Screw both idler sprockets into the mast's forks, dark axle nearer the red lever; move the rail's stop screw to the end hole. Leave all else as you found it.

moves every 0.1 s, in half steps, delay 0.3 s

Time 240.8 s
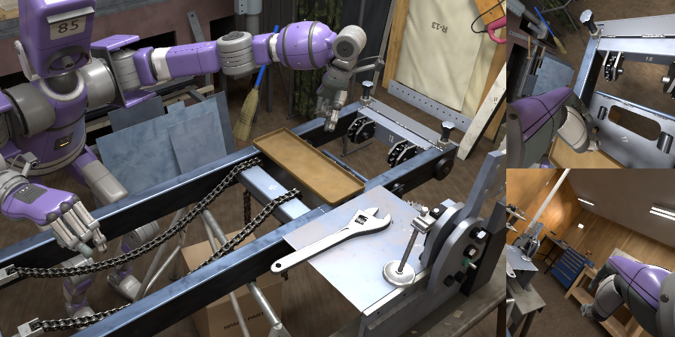C537 R436642387553580471571440463016t515525624i516569625m507544574r490540566e335665417 L547678527480583448507448415018t515476624i515429626m506456574r490460566e487638552

L499510504514542502500t500500501i499498500m500500501e499506491
L501512504514542502500t500501500i500498500e503506503
L499512504511540504500e506498521
L497512503511540504500e506492533
L496512505512540502500
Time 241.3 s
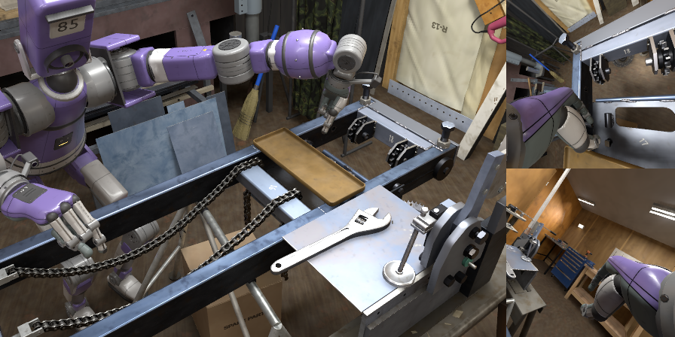C537 R435642387553580472571440463016t515525624i516569625m507544574r490540566e335665418 L545681529462587470475459413013t515473624i515434625m506457574r490460566e486640544

L496514505512542502500
L496510505511540504500
L494512504511538504500
L494514504509538505500
L494518506504532508500
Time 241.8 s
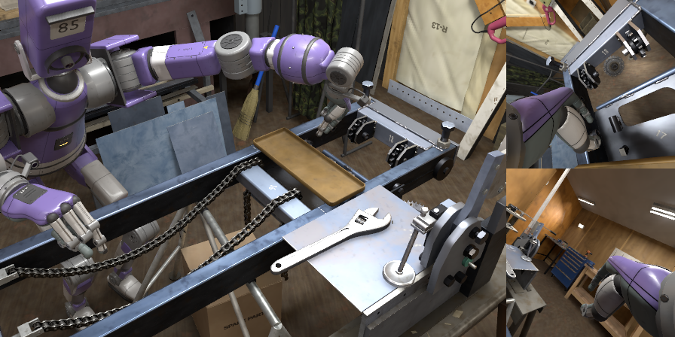C537 R436642387553580472571440463016t515525624i516569625m507544574r490540566e335665417 L544684531453588497444467424016t515475624i515432625m506457575r490460566e487638551

L491522508499524510500
L491528510493516515500
L490532511489508520500
L488532511487502521500
L488530511485500520500
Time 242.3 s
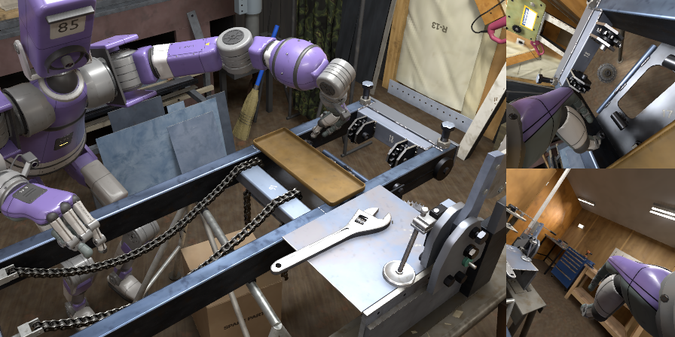C537 R435642387553580472571440463016t515525624i516569625m507544574r490540566e335665418 L542688534450585517425467443016t515475624i515432625m506456575r490459566e488639558

L491524510486500518500
L492518506489500515500
L493512502492500512500
L495510503495500509500
L497506501
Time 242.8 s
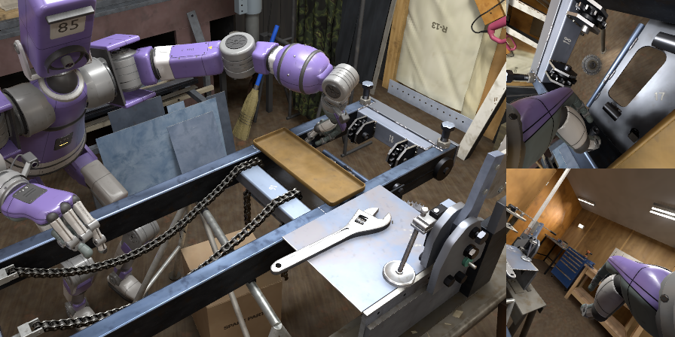C537 R435642387553580472571440463016t515525624i516569625m507544574r490540566e335665418 L539696536436576510430448451016t515475624i515432625m506456575r490459566e489644560

hold
hold
hold
Lt500495500i500505500
hold
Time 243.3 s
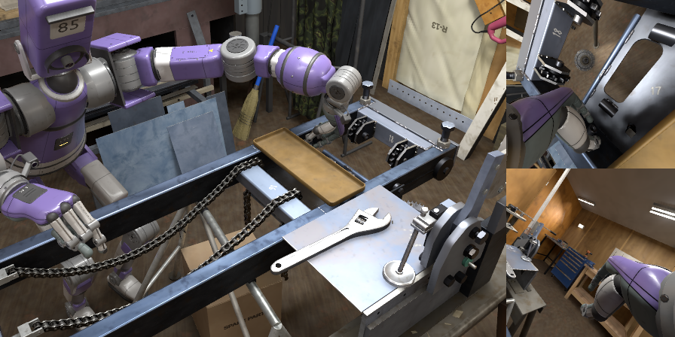C537 R435642387553580472571440463016t515525624i516569625m507544574r490540566e335665418 L537698537431572507434441453016t515475624i515432625m506456575r490459566e489646559

Li500505500
Lt500496500i500505500
Li500505500
Lt500497500i500505500
Lt500498499i500503499
Lt501492498i502509497m500500498r500500498
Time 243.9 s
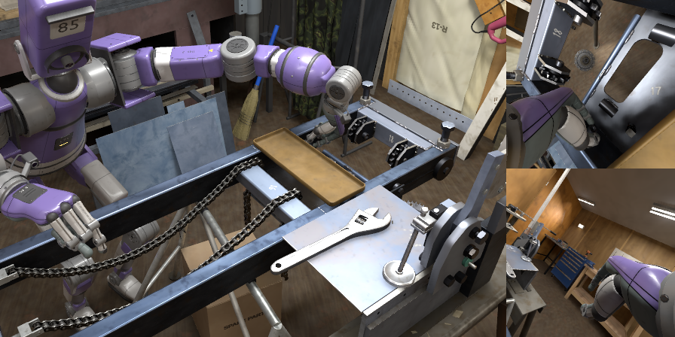C537 R435642387553580472571440463016t515525624i516569625m507544574r490540566e335665418 L537698537431572507434441453007t515470624i515438626m506457575r490459566e489645559

Lt501485495i502515494m500500497r500500497
Lt502483495i503516494m500500497r500500497
Li503516494m500500497r500500497
Lm500500497r500500497
Lt501484495m500500497r500500497
Lm500500497r500500497
L500498500504500495500
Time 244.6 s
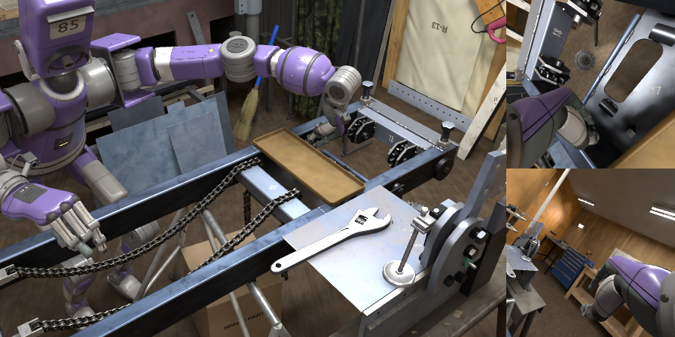C537 R435642387553580472571440463016t515525624i516569625m507544574r490540566e335665418 L537698537431572507434441453004t515468624i516441625m506456571r490459562e489645559

L499498497509500484500m500500497r500499497
L497496497517500474500
L495496496521500469500t502484495m500500497
L495496496523500468500m500500497r500499499
L496496494523500468500
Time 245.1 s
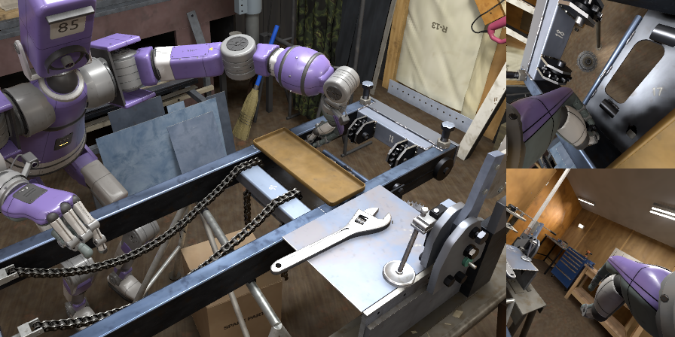C537 R436642387553580472571440463016t515525624i516569625m507544574r490540566e335665418 L537698537435575509431446451004t515468624i516441625m507456567r490459558e489644562

L496498494521500469500
L496498494520500471500
L498498493516500476500
L500500494511500485500
L502500494506500494500
